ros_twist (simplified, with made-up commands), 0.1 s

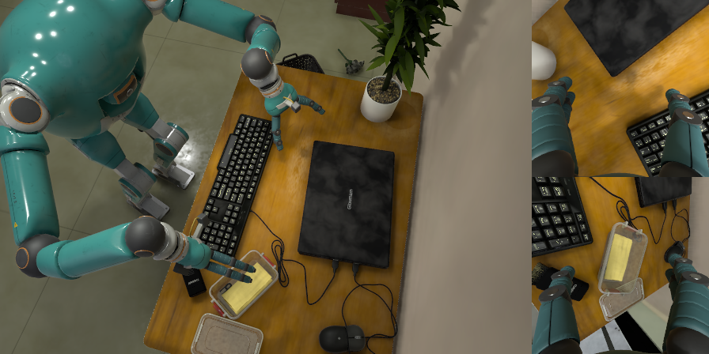R 660 -253 124, 45 25 -86, 87 8 48, 126, tips 0 -75 146, 12 74 147, -12 74 147. L 616 170 95, 50 8 -86, -28 -93 -24, 126, tips 0 75 146, 12 -74 147, -12 -74 147. Camera 865 -372 1037, -24 35 -91, 85 53 -2

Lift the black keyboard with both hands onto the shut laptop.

right_twist: {linear: {x: -0.005, y: 0.004, z: -0.044}, angular: {x: 0.00, y: 0.00, z: 0.00}}
right_gripper: {position: 0.126}
right_thumb: {thumb_x: 0.000, thumb_y: 0.000, thumb_z: 0.000}
right_index: {index_x: 0.000, index_y: 0.000, index_z: 0.000}
right_middle: {middle_x: 0.000, middle_y: 0.000, middle_z: 0.000}
left_twist: {linear: {x: -0.125, y: 0.064, z: 0.020}, angular: {x: 0.23, y: 0.08, z: -0.62}}
left_gripper: {position: 0.126}
left_thumb: {thumb_x: 0.000, thumb_y: 0.000, thumb_z: 0.000}
left_index: {index_x: 0.000, index_y: 0.000, index_z: 0.000}
left_middle: {middle_x: 0.000, middle_y: 0.000, middle_z: 0.000}
